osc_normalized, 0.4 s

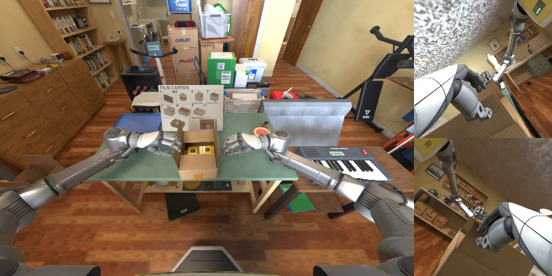R 522 -90 976, -2 77 -64, -2 64 77, 10, tips 16 37 135, 25 64 136, 6 64 135, -11 64 131. L 510 143 995, 1 -71 -71, -2 71 -71, 50, tips 13 -18 134, 25 -83 136, 6 -84 136, -11 -85 131. Base. Head 0 46. Camera 136 0 1467, 70 0 -72, 0 -100 0

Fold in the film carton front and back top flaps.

[-0.009, 0.358, -0.093, 0.000, 0.003, 0.007, 0.79, 0.000, 0.000, 0.000, 0.000, 0.000, 0.000, 0.000, 0.000, 0.000, 0.000, 0.000, 0.000, 0.005, -0.298, -0.080, 0.000, -0.009, 0.012, 0.04, 0.000, 0.000, 0.000, 0.000, 0.000, 0.000, 0.000, 0.000, 0.000, 0.000, 0.000, 0.000, 0.000, 0.000, 0.000, 0.000, 0.000]
